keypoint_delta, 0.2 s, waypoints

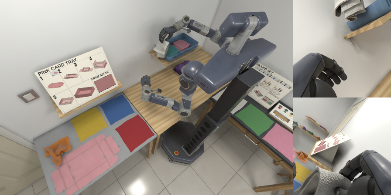R 146 695 1044, -50 81 -31, -68 -59 -44, 7, tips 15 38 123, 21 60 125, 4 61 125, -13 55 121, -27 56 110. L 38 945 833, 10 81 58, 10 57 -81, 35, tips 15 -22 124, 21 -72 125, 4 -72 125, -13 -73 122, -28 -75 109. Base. Camera 1225, 2 81 58, 100 -2 0

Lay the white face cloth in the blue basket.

R500500500495496497505504503t503512496i500491497m500495498r500500500l500500500 L500500500501503496500497504t500500500i500500500m500500500r500500500l501500500 B500500500
